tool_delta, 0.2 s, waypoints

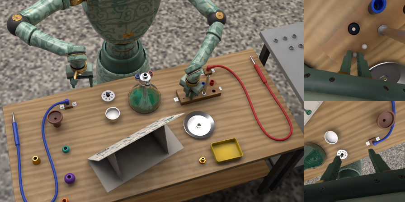R -267 1465 1039, 0 100 -1, -100 0 -9, 68. L 242 1675 1130, 1 100 1, 77 0 -64, 15. Base. Camera 1719, 3 84 55, 100 -3 0

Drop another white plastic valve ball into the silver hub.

R500500500500500500500 L500500501500500500497
